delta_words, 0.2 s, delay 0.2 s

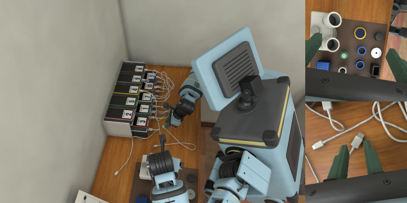R 34 1079 684, -47 88 7, 14 0 99, 26. L 17 847 355, 10 91 40, 97 0 -24, 110. Base. Camera 1125, -4 78 62, 100 5 0

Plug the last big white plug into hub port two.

R right 2 up 1 tipleft 2 L right 0 B500500500
